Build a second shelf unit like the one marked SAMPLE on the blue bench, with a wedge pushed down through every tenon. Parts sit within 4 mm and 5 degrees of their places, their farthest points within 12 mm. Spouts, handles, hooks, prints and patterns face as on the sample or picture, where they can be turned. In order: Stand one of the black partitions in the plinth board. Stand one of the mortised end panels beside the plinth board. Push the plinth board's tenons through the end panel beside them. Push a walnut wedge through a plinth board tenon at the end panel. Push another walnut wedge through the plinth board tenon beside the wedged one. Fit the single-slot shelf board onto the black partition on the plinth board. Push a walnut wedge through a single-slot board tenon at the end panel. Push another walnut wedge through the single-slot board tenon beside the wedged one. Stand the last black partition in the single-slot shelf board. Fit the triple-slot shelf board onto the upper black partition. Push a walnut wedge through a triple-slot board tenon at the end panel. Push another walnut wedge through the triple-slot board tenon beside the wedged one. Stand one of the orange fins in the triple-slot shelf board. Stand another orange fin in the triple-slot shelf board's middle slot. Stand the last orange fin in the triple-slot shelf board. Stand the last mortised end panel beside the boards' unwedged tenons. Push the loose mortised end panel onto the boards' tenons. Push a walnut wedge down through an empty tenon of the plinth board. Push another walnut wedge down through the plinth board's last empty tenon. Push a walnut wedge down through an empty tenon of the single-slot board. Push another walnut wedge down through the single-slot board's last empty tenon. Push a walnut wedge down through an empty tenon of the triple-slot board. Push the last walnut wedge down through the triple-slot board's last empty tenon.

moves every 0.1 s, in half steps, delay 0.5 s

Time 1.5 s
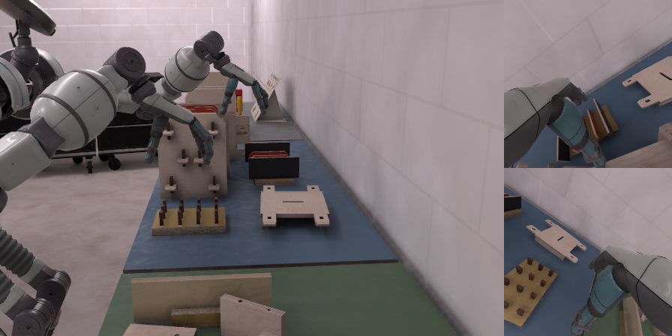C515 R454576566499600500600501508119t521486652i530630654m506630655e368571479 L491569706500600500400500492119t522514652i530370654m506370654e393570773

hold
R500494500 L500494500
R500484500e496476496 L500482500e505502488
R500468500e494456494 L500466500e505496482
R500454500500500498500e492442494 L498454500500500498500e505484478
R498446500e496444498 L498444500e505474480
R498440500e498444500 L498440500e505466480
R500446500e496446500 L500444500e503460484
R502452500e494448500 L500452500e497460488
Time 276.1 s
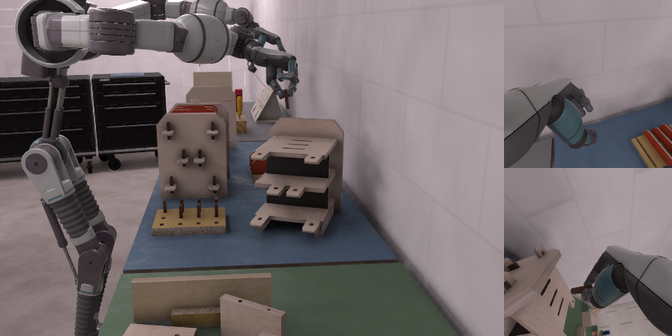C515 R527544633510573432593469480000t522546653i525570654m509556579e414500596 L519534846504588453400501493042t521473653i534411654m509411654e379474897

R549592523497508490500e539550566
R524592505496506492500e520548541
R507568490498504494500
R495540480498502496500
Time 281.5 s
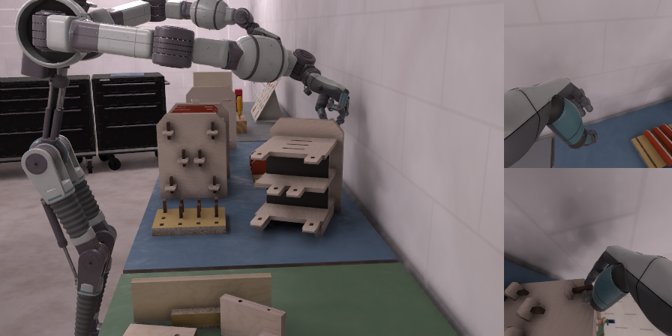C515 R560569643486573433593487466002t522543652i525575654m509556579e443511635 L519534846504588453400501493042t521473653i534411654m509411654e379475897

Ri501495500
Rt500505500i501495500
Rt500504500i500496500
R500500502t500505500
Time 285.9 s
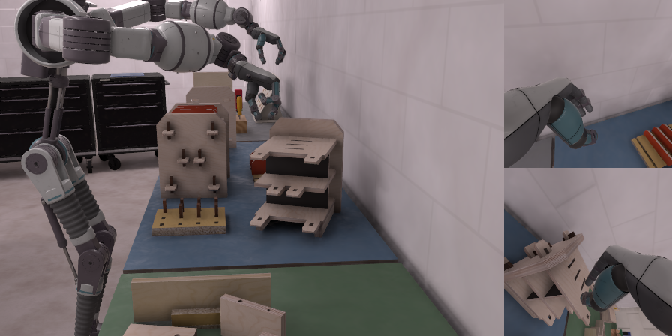C515 R506561626502582443598487485006t521539653i524577655m509554593e398504584 L519534846504588453400501493042t521473653i534411654m509411654e379474897

R410564467506494500500
R413572470506494500500
R415576472506494500500
R419580476506492500500
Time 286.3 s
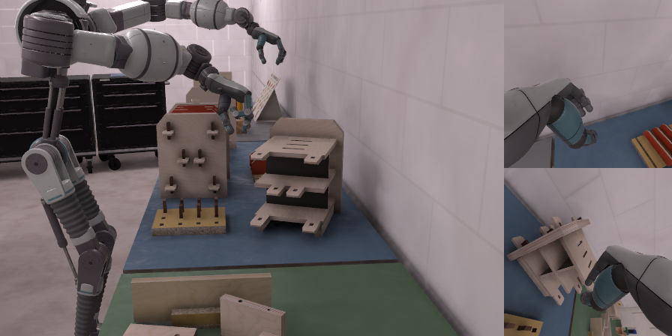C515 R484571618506585447599487489006t521539653i524577655m509554593e372504573 L519534846504588453400501493042t521473653i534411654m509411654e379475897

R425584478506492500500
R433590483506492500500
R439594485506492500500
R450588489504494500500e482504499 Le500500500
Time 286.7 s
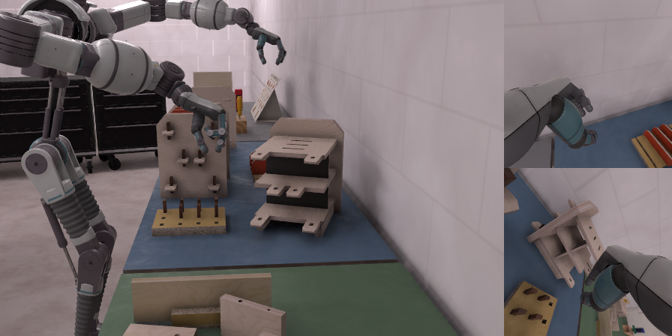C515 R468583613508586450599487493006t521539653i524577655m509554593e357503569 L519534846504588453400501493042t521473653i534411654m509411654e379475897

R464574494504494500500
R482552497
R490536497
R498518500
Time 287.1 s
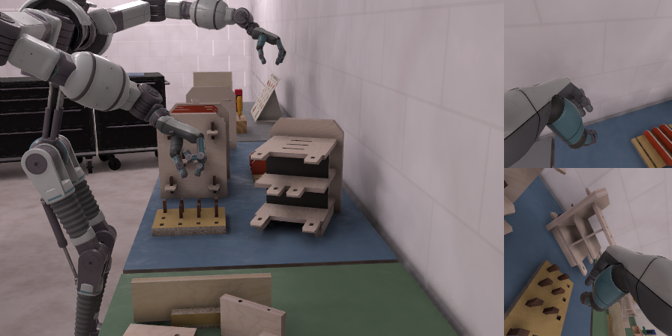C515 R453600609511588453599487498006t521539653i524577655m509554593e345500567 L519534846504588453400501493042t521473653i534411654m509411654e379475897

R498508502
hold
hold
hold
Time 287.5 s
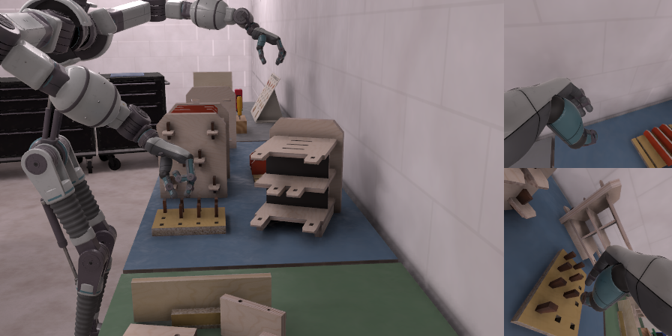C515 R447613607512589456599486501006t521539653i524577655m509554593e344502567 L519534846504588453400501493042t521473653i534411654m509411654e379475897

R500522500
R500542500
R500548500
R502536500
R500520500
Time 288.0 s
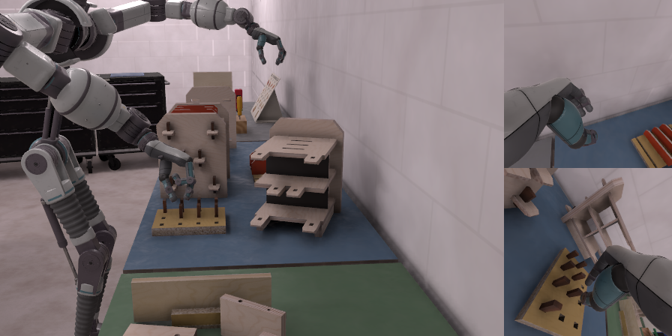C515 R446615608512589456599487501006t521539653i524577655m509554593e345502567 L519534846504588453400501493042t521473653i534411654m509411654e379474897

hold
hold
Rt500502500i500499500
Rt500505500i500495500
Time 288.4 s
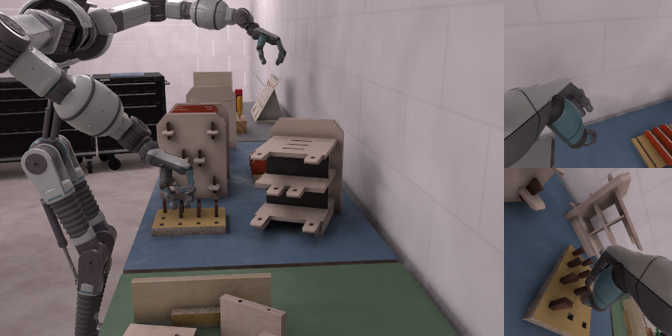C515 R446622608512589456599487501006t521539653i524577655m509554593e349504568 L519534846504588453400500493042t521473653i534411654m509411654e379475897

hold
Rt500505500i501495500
Rt500504500i501495500
Rt500504500i501495500
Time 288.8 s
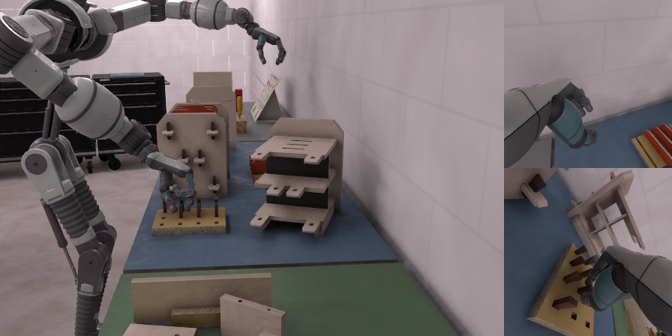C515 R446624608512589456599487501006t521539653i524577655m509554593e350505568 L519534846504588453400501493042t521473653i534411654m509411654e379474897

Rt500502499i500497499
Rt501506497i501494497m500500497
Rt501511496i501490496m500499496
Ri502490496
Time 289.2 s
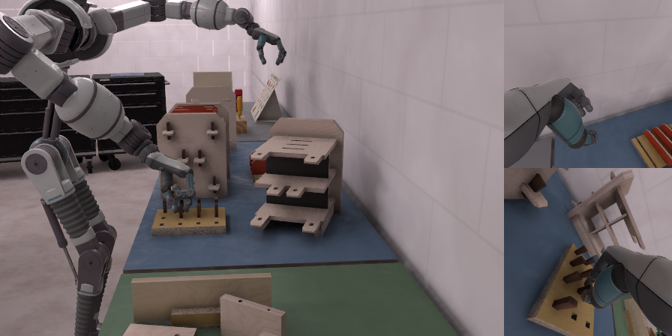C515 R446624608512589456599487501000t521544653i524572655m509554593e350505568 L519534846504588453400501493042t521473653i534411654m509411654e379475897

Rm500500496
Rm500500496
Rm500500496
Rm500500496
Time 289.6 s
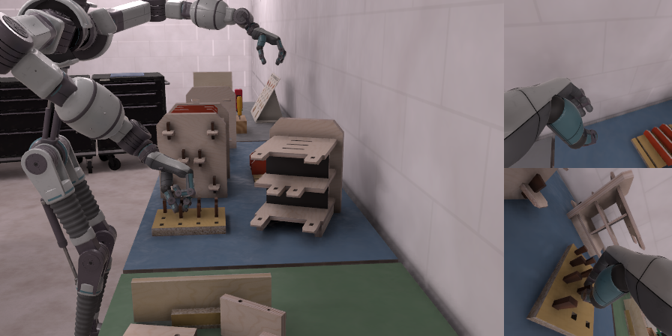C515 R446624608512589456599487501000t521545653i524570655m509554591e350505568 L519534846504588453400501493042t521473653i534411654m509411654e379475897

hold
Rm500500496
R500488500t502514496i502487496
R500464500t502515495i502486495m500501497
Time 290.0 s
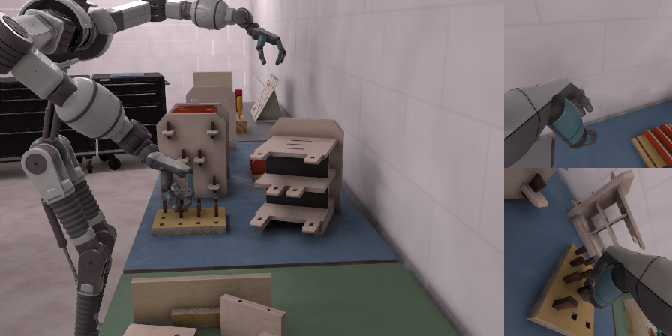C515 R446624608512589456599487501000t521546653i525570654m509554586e350505568 L519534846504588453400501493042t521473653i534411654m509411654e379475897

R502442500502502502500
R504432500i502485495m500502498
R514424503500502502500
R532412508498504504500
R549404519498506506500
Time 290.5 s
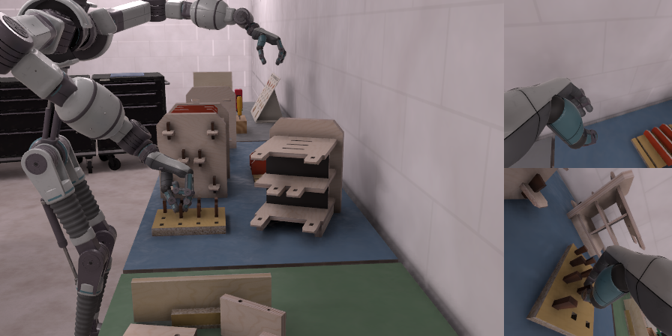C515 R446623608512589456599487501000t521546653i525570654m509554581e350505568 L519534846504588453400500493042t521473653i534411654m509411654e379475897

R559402529500508508500
R564408539500508508500
R570416550498510506500
R571426560498510506500
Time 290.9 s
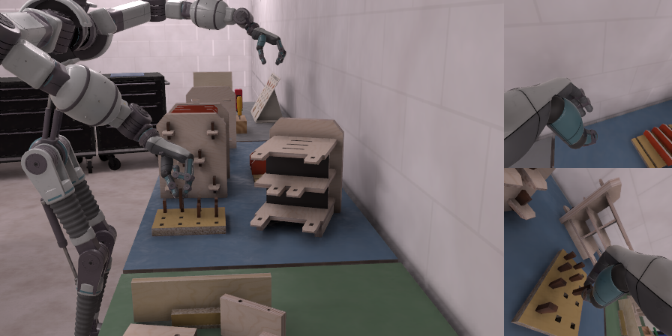C515 R447610608511589456599488500000t521546653i524570655m509556579e343501567 L519534846504588453400501493042t521473653i534411654m509411654e379475897

R575434568498508506500e611518524
R576444576498508508500e625510532
R578452580498508506500
R576462586498506506500
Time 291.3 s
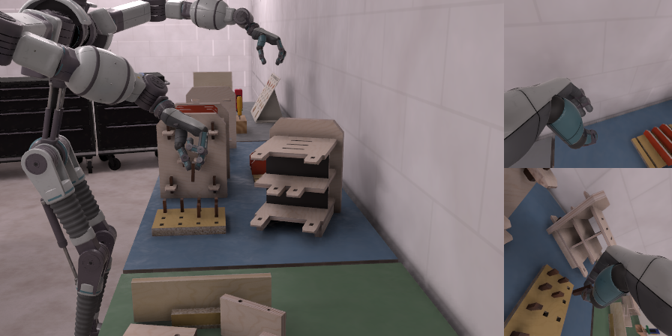C515 R458591613505589456600492495000t521546653i524570655m509556578e348501568 L519534846504588453400500493042t521473653i534411654m509411654e380475897

R574470590498506506500
R573476594498506506500
R573482594498506504500e622502572
R575486594498506504500e616498578
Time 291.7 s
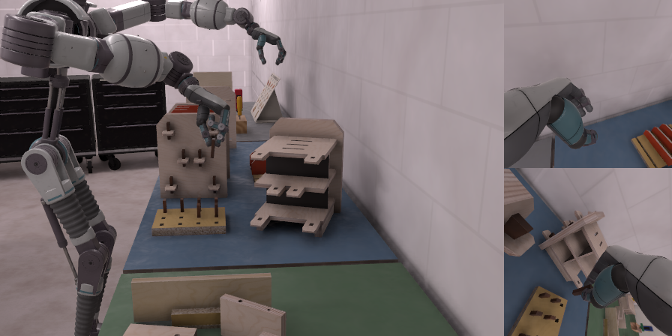C515 R473577626498589455599497489000t521546653i524570655m509556578e369504572 L519534846504588453400501493042t521473653i534411654m509411654e379474897

R575486594500506504500e608500584
R579488592500506506500e602502589
R582490586500508506500e597500595
R591490571498510508500e591498597
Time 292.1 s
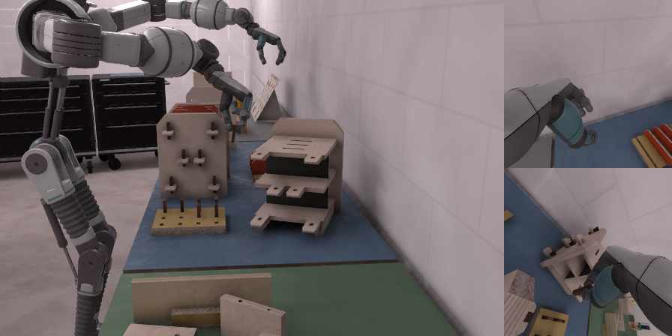C515 R488571644492588454599501484000t521546653i524570655m509556578e395506583 L519534846504588453400500493042t521473653i534411654m509411654e380474897

R602486551498512508500e581496596
R598486507497514510500e558494575
R581490452497514510500e526492539
R552496415498512508500e500494502
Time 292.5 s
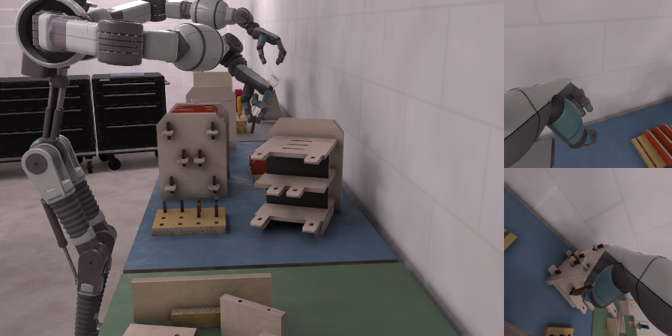C515 R503568662486588454598505480000t521546653i524570655m509556578e418506600 L519534846504588453400501493042t521473653i534411654m509411654e379474897

R525500407500508504500e485496479
R506506424500502502500
R497504446
R497502472
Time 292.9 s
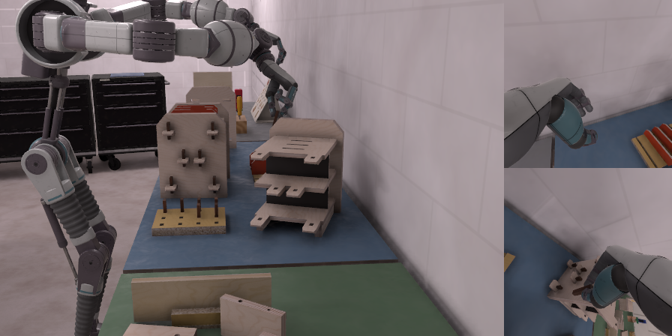C515 R522566673476586454595511471000t521546653i524570655m509556578e434506619 L519535846504588453400500493042t521473653i534411654m509411654e379475897

hold
hold
R500500500
hold
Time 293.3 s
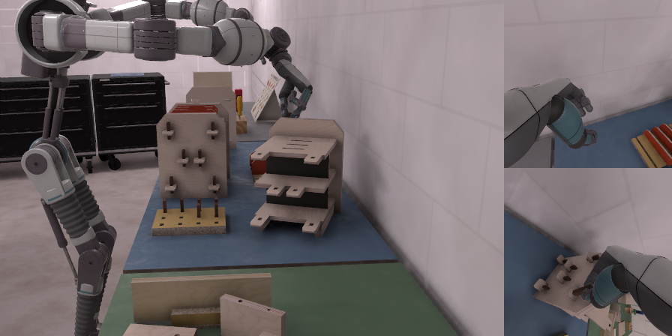C515 R529565657469584456592516465000t521546653i524570655m509556578e433505617 L519534846504588453400500493042t521473653i534411654m509411654e380474897

hold
hold
R500506498496504498500t504515495i503484494
R500512496494508498500t504516494i503483493
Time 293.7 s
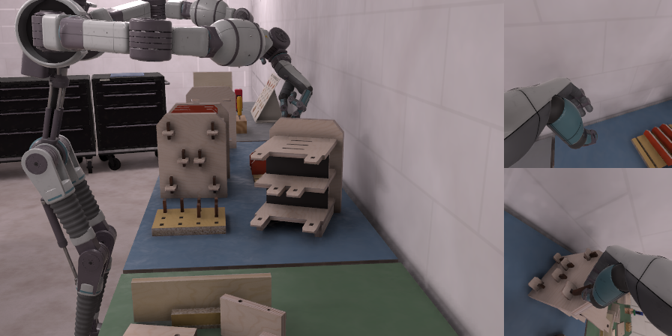C515 R528566653469584455593516466000t521546653i524570655m509556578e431505615 L519534846504588453400500493042t521473653i534411654m509411654e379474897

R500514498
R502508498t503517494
R506504496
R508502496500500498500
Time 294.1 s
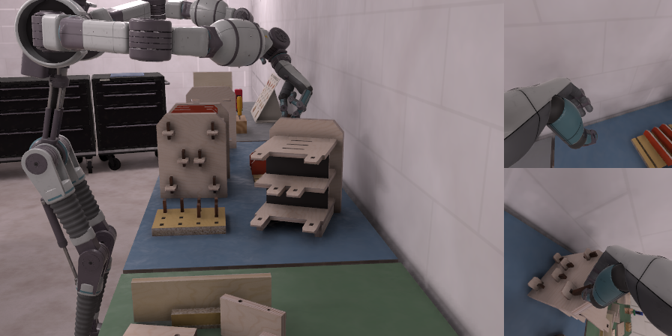C515 R528566653469584455593515466000t521546653i524570655m509556578e431505615 L519534846504588453400501493042t521473653i534411654m509411654e379474897

R504502498498500496500
R500500500496500492500
R494500502495500484500
R488500503493500476500
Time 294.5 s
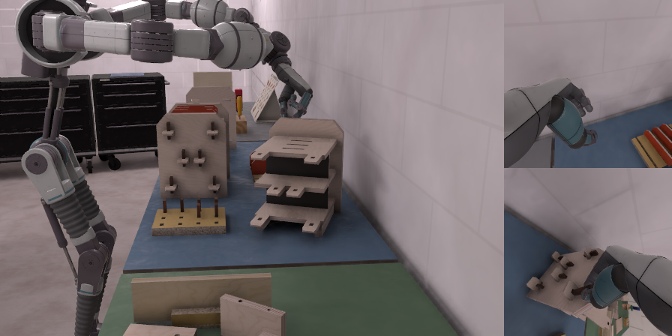C515 R528568653468583454591514462000t522546653i524569654m509556578e432506616 L519534846504588453400500493042t521473653i534411654m509411654e379474897

R482502505491500472500
R482504505491500472500e483502477
R482508505493500476500
R486512505493500480500
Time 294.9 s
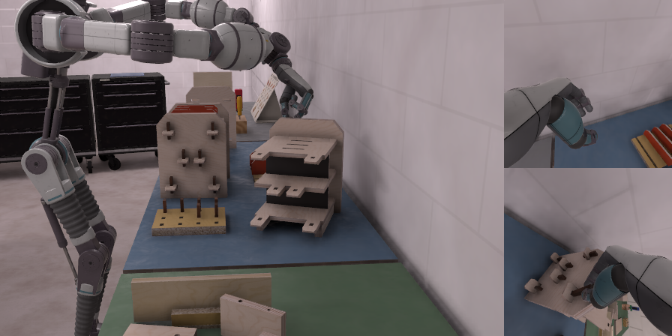C515 R529568652471583453592511462000t521546652i524570654m509556578e432506616 L519534846504588453400501493042t521473653i534411654m509411654e379474897

R490514503495500488500
R494516500496500494500
R498518496
hold
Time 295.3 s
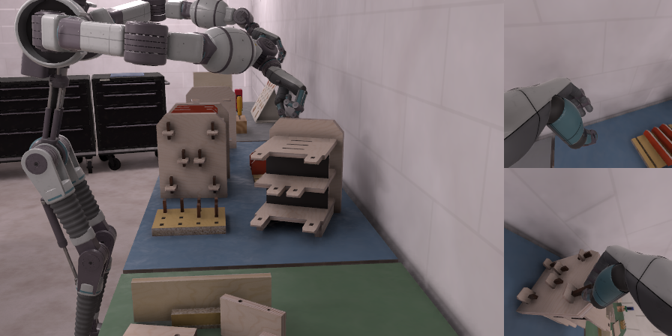C515 R527568653486585449592492462000t521546652i524570654m509556578e428507611 L519534846504588453400501493042t521473653i534411654m509411654e379474897

R500512496
R498506496t506515495
R500504496
hold
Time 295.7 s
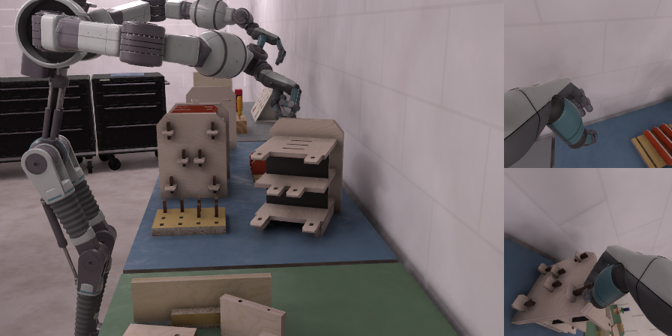C515 R525568654495584446591481462000t520547652i524570654m509556578e427508609 L518534846504588453400501493042t521473653i534411654m509411654e380475897

hold
hold
hold
R498512498504502496500t506520493i504478491
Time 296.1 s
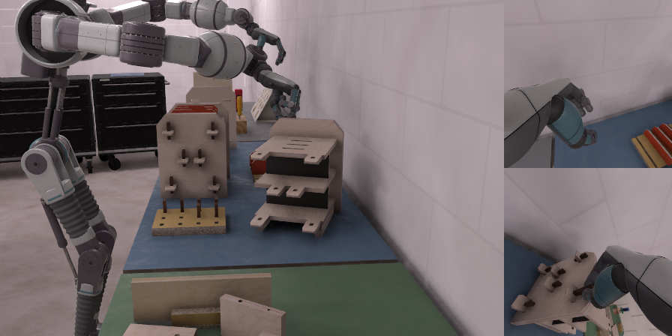C515 R525568654495584445591480462000t520547652i524571654m509556578e427508609 L518535846504588453400500493042t521473653i534411654m509411654e380475897

R496516498506502492500t506521492i504476490
R496514498504500492500t506522492
R498510498t507521492
hold
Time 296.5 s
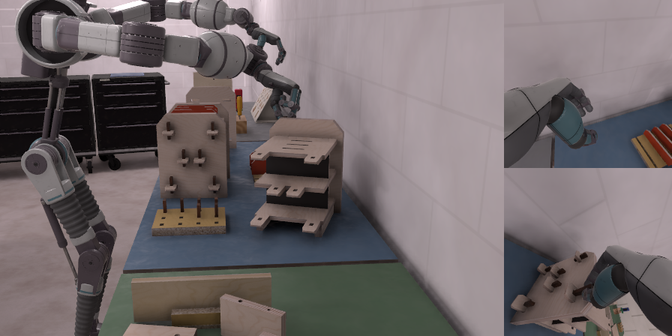C515 R525568654495584445591481462000t521547652i524570654m509556578e427508609 L519534846504588453400501493042t521473653i534411654m509411654e380475897

hold
hold
hold
R502504496
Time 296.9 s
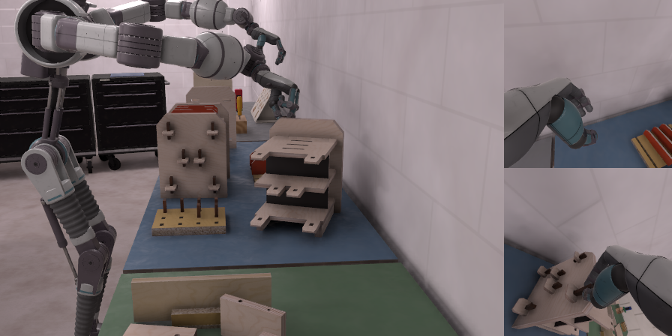C515 R525568654499585448589477461000t520548652i524570654m509556578e426509608 L518534846504588453400501493042t521473653i534411654m509411654e380474897

R504498496t507519493i504478491
hold
Rt506519494i503479492
hold
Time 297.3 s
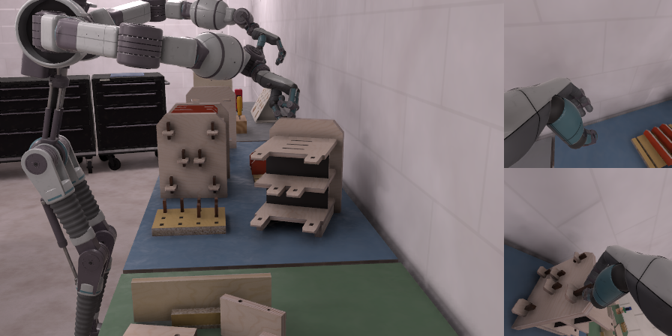C515 R525568654499585448589477461000t520548652i524570654m509556578e425509608 L519534846504588453400501493042t521473653i534411654m509411654e380475897

hold
hold
Rt506518493i503480492
hold
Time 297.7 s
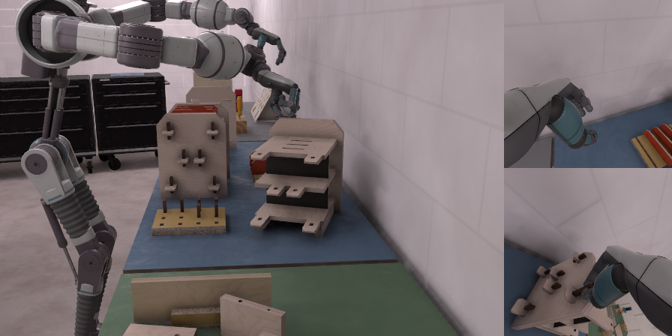C515 R525568653499585448589478461000t521547652i526570655m509556578e425509608 L519534846504588453400501493042t521473653i534411654m509411654e379475897

R502496500500500502500t506518494i503481493
R502486500502500504500t506517494i503482493
R504482498504500508500
R506488498505500512500
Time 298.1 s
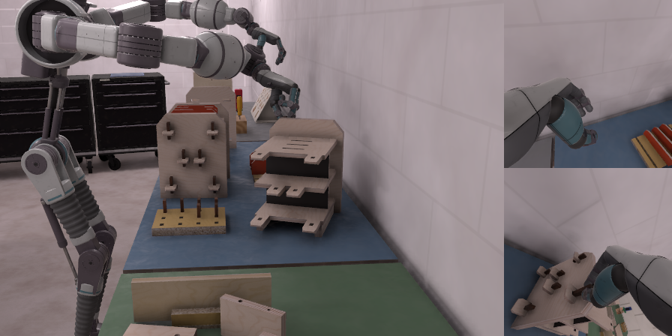C515 R525568654499585448589478461000t521547653i524570655m509556578e425509608 L519534846504588453400501493042t521473653i534411654m509411654e379474897

R506502498507500516500t505517494i503483493e508488508
R508504500507500518500
R510502499507498518500
R508502498507498516500
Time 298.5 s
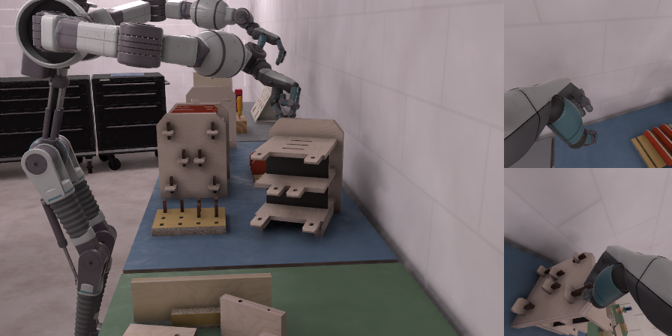C515 R525566653497586448590480461000t522546653i524570655m509556578e426508608 L519534846504588453400501493042t521473653i534411654m509411654e379475897

R506502496507500516500
R506500498507500516500
R506500498507498516500
R506502500505498512500
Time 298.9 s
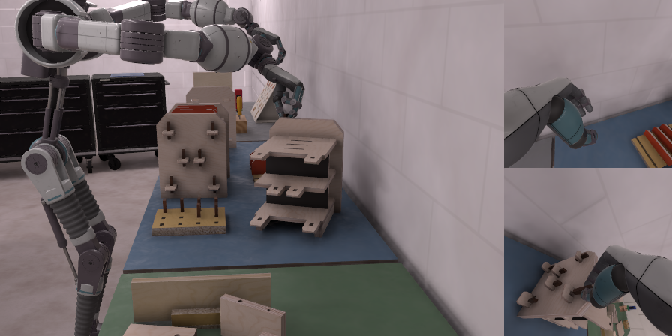C515 R527566653487587452592492461000t523546653i524570654m509556578e427506609 L519534846504588453400501493042t521473653i534411654m509411654e379474897

R504502500504500508500t503516495
hold
hold
hold
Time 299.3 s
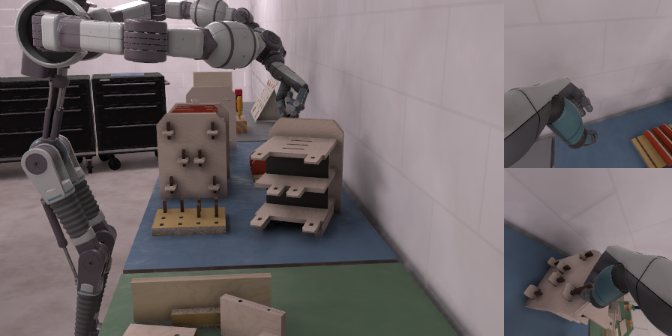C515 R527566653477587457592505461000t523546653i524570654m509556578e429506611 L519534846504588453400501493042t521473653i534411654m509411654e379474897

hold
R502502498502492508500
R504506498503486516500
R506506498505482520500
